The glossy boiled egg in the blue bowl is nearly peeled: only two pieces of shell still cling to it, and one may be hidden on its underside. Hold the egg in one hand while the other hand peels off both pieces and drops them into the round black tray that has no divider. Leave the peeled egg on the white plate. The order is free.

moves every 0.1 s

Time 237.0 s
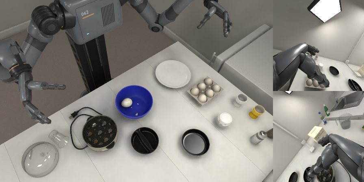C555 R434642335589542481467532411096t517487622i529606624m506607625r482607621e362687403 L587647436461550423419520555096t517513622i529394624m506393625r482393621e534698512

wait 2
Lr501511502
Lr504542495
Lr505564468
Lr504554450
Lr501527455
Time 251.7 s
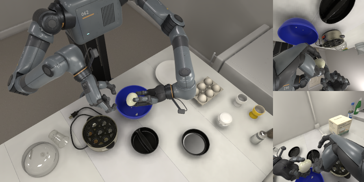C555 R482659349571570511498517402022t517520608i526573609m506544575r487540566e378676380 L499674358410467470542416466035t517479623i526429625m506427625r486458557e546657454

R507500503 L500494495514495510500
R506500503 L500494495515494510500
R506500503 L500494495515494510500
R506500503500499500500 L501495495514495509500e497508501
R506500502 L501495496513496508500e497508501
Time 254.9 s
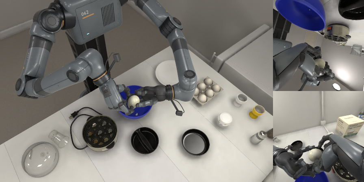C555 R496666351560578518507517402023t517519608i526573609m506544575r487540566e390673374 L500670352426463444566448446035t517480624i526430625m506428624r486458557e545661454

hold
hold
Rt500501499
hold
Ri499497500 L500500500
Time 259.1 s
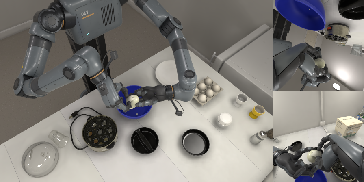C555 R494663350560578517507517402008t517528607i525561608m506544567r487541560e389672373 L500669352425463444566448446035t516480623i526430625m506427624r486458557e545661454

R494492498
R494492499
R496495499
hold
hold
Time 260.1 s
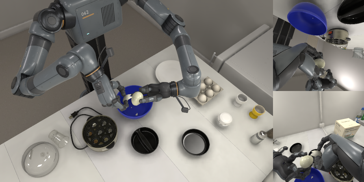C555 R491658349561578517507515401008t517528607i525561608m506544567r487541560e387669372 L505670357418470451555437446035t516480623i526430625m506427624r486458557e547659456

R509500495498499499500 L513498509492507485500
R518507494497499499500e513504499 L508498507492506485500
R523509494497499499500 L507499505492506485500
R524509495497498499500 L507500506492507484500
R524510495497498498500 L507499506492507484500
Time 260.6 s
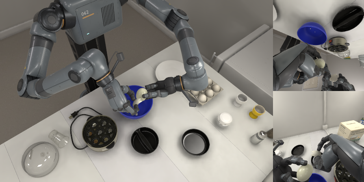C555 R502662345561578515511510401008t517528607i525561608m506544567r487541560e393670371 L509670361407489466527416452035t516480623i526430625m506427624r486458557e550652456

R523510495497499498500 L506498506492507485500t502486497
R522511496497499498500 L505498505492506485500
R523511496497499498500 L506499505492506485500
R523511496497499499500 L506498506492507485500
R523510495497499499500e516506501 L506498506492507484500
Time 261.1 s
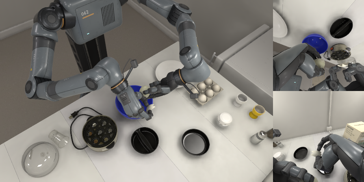C555 R515668343563577512513505401008t517528607i525561608m506544567r487541560e401672371 L512670364403512478497407465035t516480623i526430625m506427624r486458557e552646457

R523510495497499498500 L506498506492506484500e507486506
R523511496497499498500 L505499506492506485500
R522510496497499498500 L505499506493506485500
R522510495497499499500 L505499507493507485500
R523511495498498499500 L505498506492507485500
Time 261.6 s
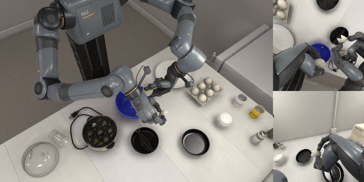C555 R527674340564576510516499401008t517528607i525561608m506544567r487541560e410674372 L516671368408537486466408481035t516480623i526430625m506427624r486458557e556640461

R523510496498499498500 L506498506492506485500
R523511496497499498500 L505498506492506485500
R523510495497499499500 L504499507492507484500
R523510495498499499500 L504499507492507484500
R523511496498499499500e518503505 L504499507492506485500
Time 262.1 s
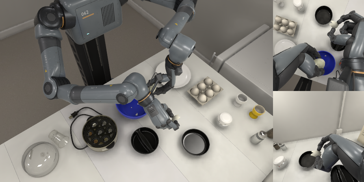C555 R540680337566575508518495402008t517528607i525561608m506544567r487541560e419673373 L519671372421560489439420500035t516480623i526430625m506427624r486458557e559635466

R522511496497499499500 L505499507492506485500
R523510496497499498500 L505499507492507485500
R523510495 L504498506492507485500
R522511495498499499500 L504499507493506485500
R522512495497499499500e516493502 L504500507492506485500e505492511
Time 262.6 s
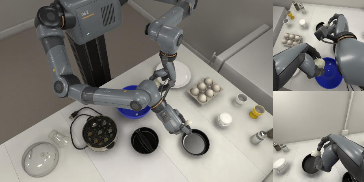C555 R551685334567574507520491402008t517528607i525561608m506544567r487541560e429673375 L522671375437577488422439517035t516480623i526430625m506427624r486458557e562632471

R521514496498499499500e515490500 L504500507492506485500
R521513496498499498500e516491502 L504500507492507485500
R520514496 L504500508492507485500
R517517496498500499500e515494504 L504500508492506485500
R513520497498500499500e512493502 L504500508492506485500
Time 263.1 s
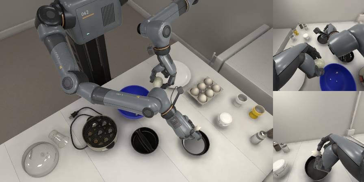C555 R563694332568573505521487403008t517528607i525561608m506544567r487541560e438668376 L525672379462590480412471537035t516480623i526430625m506427624r486458557e564630478

R511521497498499499500 L504500507492507485500
R511520498 L504500507492507485500
R509518498 L503501508493506485500
R507517499499500499500 L503501508492506485500
R505516499 L504501508492506485500
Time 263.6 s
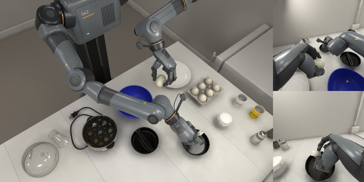C555 R568705331569572505522485404008t517528607i525561608m506544567r487541560e444667379 L528672382485594470413502550035t516480623i526430625m506427624r486458557e566630484

R504515499499500500500 L504501508492506485500
R504512499 L504501507493506486500
R504510499 L503501506494506488500t503486498m499508499
R503509499 L503501505495505490500e501501509
R502508500499500500500e505495501 L501501504495503492500e501500506
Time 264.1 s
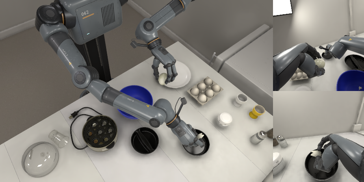C555 R570711331569572504523484404008t517528607i525561608m506544567r487541560e448666382 L531673385503591459422528556035t518480624i526429625m506427625r486458557e567632490

R501504500 L501500502497501495500
R500500499 L500500501
hold
Lt500486497i500506499
hold
hold
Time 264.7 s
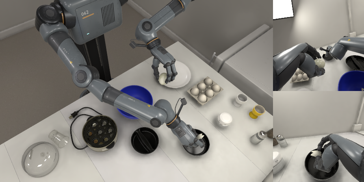C555 R570712330569572503523483404008t517528607i525561608m506544567r487541560e449665382 L531673386505590458423531556035t517480624i526429625m506427625r486458557e567632491

Rt500502500i500498500
Rt499500500i500499500
Rt500499500i500501500
Rt500497500i500502499
Rt500497501i500503500
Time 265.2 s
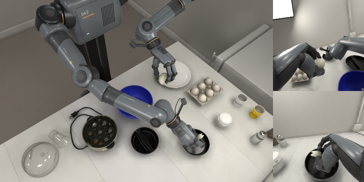C555 R570712330569572503523483404009t517527608i525561608m506544567r487541560e449665382 L531673386505590458423531556035t517480624i526429625m506427625r486458557e567632491

Rt500495500i500507500m500500502r500500501
Rt500498500m500500504r500499504
Ri500505500m500500505r500499505
Rm500500505r500499505
Ri500501501
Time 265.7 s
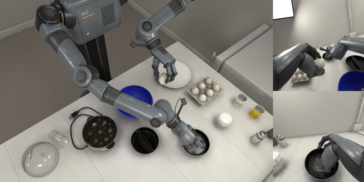C555 R570712330569572503523483404016t517523608i526568608m506544572r487540565e449665382 L531673386505590458423531556035t517480624i526429625m506427625r486458557e567632491

Rm500500502
Rm500500501r500500501
hold
hold
hold
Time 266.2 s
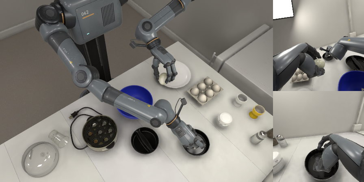C555 R570712330569572503523483404016t517523608i526569609m506544574r487540567e449665382 L531673386505590458423531556035t517480624i526429625m506427625r486458557e567632491

hold
hold
hold
hold
Lt500487497i500506499m499509497
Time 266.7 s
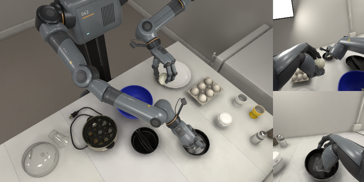C555 R570712330569572503523483404016t517523608i526569609m506544574r487540567e449665382 L531673386505590458423531556035t517480624i526429625m506427625r486458557e567632491

hold
hold
hold
hold
hold
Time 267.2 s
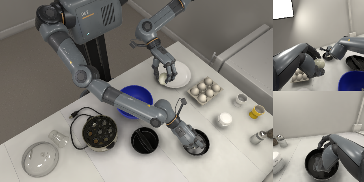C555 R570712330569572503523483404016t517523608i526569609m506544574r487540567e449665382 L531673386505590458423531556035t516480623i526430625m506428625r486458557e567632491

hold
hold
hold
hold
hold
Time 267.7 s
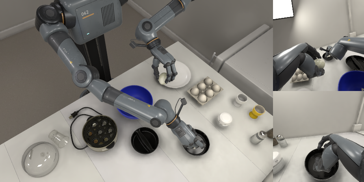C555 R570712330569572503523483404016t517523608i526569609m506544574r487540567e449665382 L531673386505590458423531556035t516480623i526430625m506428625r486458557e567632491

Li500504499
hold
hold
hold
hold
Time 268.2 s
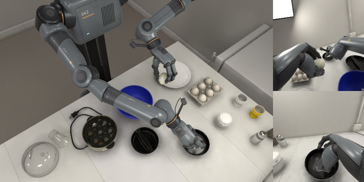C555 R570712330569572503523483404016t517523608i526569609m506544574r487540567e449665382 L531673386505590458423531556035t516480623i526430624m506428625r486458557e567632491

hold
hold
Lt502486497i500505499m499508497
hold
hold
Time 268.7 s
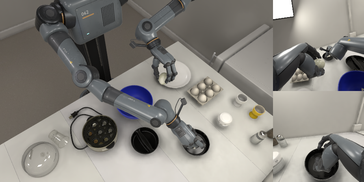C555 R570712330569572503523483404016t517523608i526569609m506544574r487540567e449665382 L531673386505590458423531556035t517480623i526430624m506428625r486458557e567632491

hold
hold
R499498500
R497487502t500494500i500506500 L497500499498501499500
R495475503 L494500499496501498500
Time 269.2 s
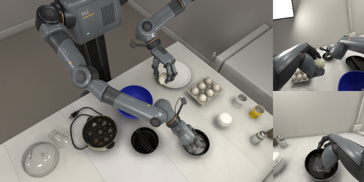C555 R570710330569572503522483404018t517523608i526570609m506544574r487540567e448665381 L531673385506590456424532556035t517480623i526430624m506428624r486458557e567632491

R492462505501500500500 L492500499495500497500
R489454506502500500500 L492500498495500496500
R483453506505501501500 L491501497494500496500
R476456506508502502500 L491501497493500496500
R468464509511503503500e473497486 L490501497492501496500
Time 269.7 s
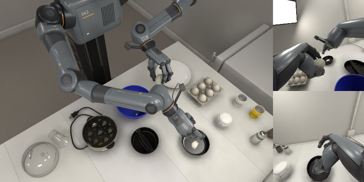C555 R562687333568573507521490403025t517518608i527575609m506544574r487540567e437662372 L527673384511584447426543552035t517480623i526430624m506428624r486458557e566636487

R462472514511503503500e469501488 L489500497492501495500
R459480520510502503500e466503490 L488500497492500495500
R458483524508501502500e464503492 L489500496492500495500
R457486525507501502500e465503494 L490501496492501495500
R458486526507501502500e466501495 L490501497492501496500
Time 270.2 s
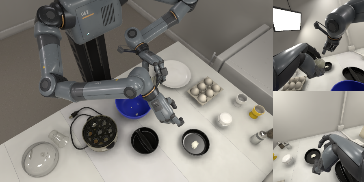C555 R540675344566573515516506401025t517518608i527575609m506544574r487540567e418663367 L521673381518574435432557546035t517480623i526430624m506428624r486458557e565642481

R458486526507501502500e468500497 L490501497492500496500
R458485526506502502500e469498498 L489501497492500495500
R458486525506502502500e470497499 L490500497493500495500
R458486525507501502500e470496500 L490501497493501496500
R458486525507501503500e470495501 L491500497493501496500
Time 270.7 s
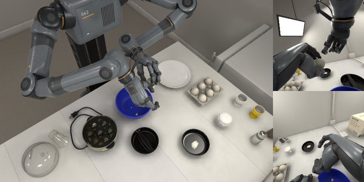C555 R518668358565573521512517402025t517518608i527575609m506544574r487540567e401662367 L516673379523562425437568537035t517480623i526430624m506428624r486458557e562646475

R459486526507501503500e472494502 L492501498494500496500
R465491526509502502500e478498504 L493500498495500497500
R475497523510503503500 L494500498496500498500
R491505517510502503500 L495500498496500498500
R505510509509502503500 L496501498496501498500
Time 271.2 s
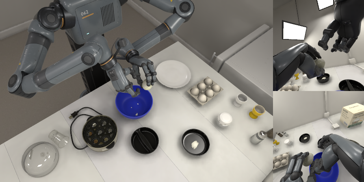C555 R502664371563572529507532406025t517518608i527575609m506544574r487540567e391661368 L512672378526553419442575530035t517480623i526430624m506428624r486458557e560649470

R508508503506501502500 L498501499
hold
R500500501
hold
hold
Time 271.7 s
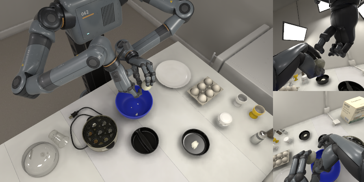C555 R504667372562572533506537407025t517518608i527575609m506544574r487540567e394662368 L511673378526551418443576529035t517480623i526430624m506428624r486458557e559650470

hold
R506505503497505499500
R510510506494508498500
R511510507494507498500 Lt500486498i501504499m499508498
R509508506496505499500
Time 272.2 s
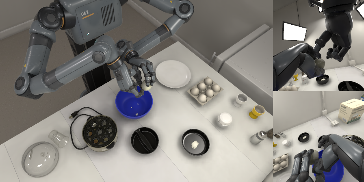C555 R508670374565572523499531405025t517518608i527575609m506544574r487540567e397663367 L512673378526551418442576529035t517480623i526430624m506428624r486458557e559650470

R507507504
R505506502
hold
hold
hold
hold
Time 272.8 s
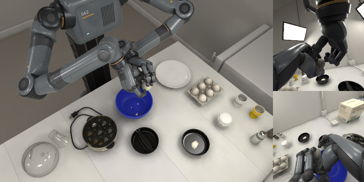C555 R510672375566572520497530405025t517518608i527575609m506544574r487540567e399664367 L512673378526551418442576530035t516480623i526430624m506427625r486458557e559650470

R501500500
R501502500
R501503501
R501503501
R501503500
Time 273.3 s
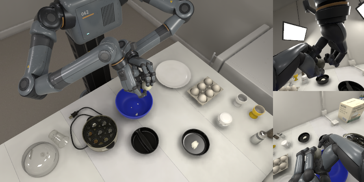C555 R510673375566572520497530405025t517518608i527575609m506544574r487540567e400664368 L512673377526551418442576530035t516480624i526430624m506427625r486458557e559650470

R499499500
hold
Lt502486497i501504499m499509497
hold
hold
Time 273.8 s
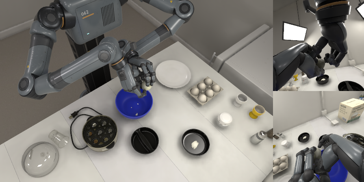C555 R510673375566572521497530405026t517517608i527575609m506544574r487540567e399664368 L512673378526551418442576529035t517480623i526430624m506428625r486458557e559650470

hold
R501500501i499495500
hold
R500500501i499495500
Rt500501500i500499500
Rt501504499i500497498m500500499r500500499
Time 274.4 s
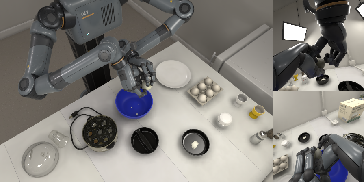C555 R510673375566572520497530405024t517518608i526571610m506544574r487540567e400664367 L512673378526551418442576530035t517480623i526430624m506428624r486458557e559650470

Rt501505499m500500497r500500497
Ri500496498
Rm500500497r500500497
Rt500503500i500495499m500500497r500500497
Rm500500497r500500497
